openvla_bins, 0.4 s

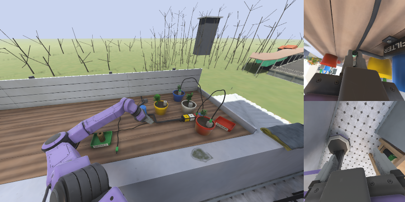R 553 202 9, 0 84 54, 75 36 -56, 94. L -9 138 695, 64 55 53, -32 -44 84, 12. Base. Head 41 33. Camera 548, 0 -84 -54

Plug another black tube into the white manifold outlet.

128 128 128 128 128 128 255 154 122 111 86 92 113 1 128 128 128 128 128
